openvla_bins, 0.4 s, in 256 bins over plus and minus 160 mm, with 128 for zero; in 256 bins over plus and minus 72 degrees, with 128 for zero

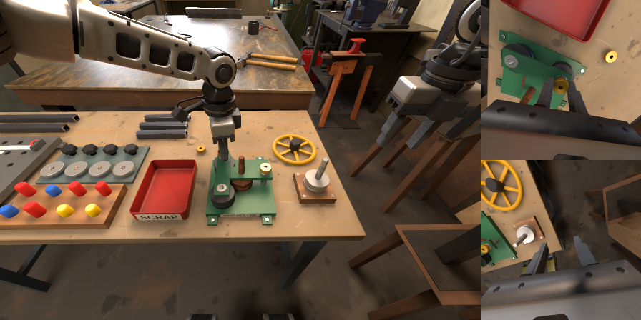R 323 -39 388, 0 70 72, 99 7 -7, 50. L -45 -24 498, 0 70 71, -19 -70 69, 27. Base. Head 0 46. Camera 1232, 0 -70 -72

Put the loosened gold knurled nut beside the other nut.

128 128 128 128 128 128 116 123 113 118 128 135 135 37 128 128 128 128 128
